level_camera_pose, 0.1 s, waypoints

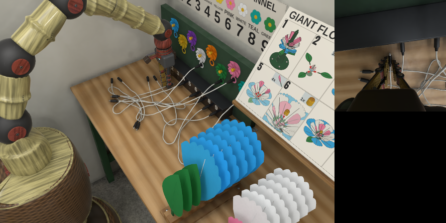R -31 899 1081, 5 100 2, 46 0 -89, 10. Camera 919, -3 71 71, 100 4 0
R492725520505600502546500411010

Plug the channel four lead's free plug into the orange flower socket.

R492720520505600502546499411000
